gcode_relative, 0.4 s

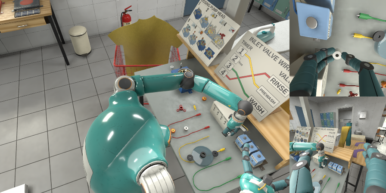R 375 -326 427, 88 47 -7, 48 -88 4, 126, tips 0 -75 146, 12 74 147, -12 74 147. L 543 -59 66, 0 0 -100, -99 -13 0, 15, tips 0 17 145, 12 -15 147, -12 -16 146. Base. Camera -79 -435 1050, 21 61 -76, 94 -34 -1

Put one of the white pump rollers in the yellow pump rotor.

T2 G91 G1 X-0.6 Y10.5 Z51.3 A0.0 B0.0 C0.0 S0.4
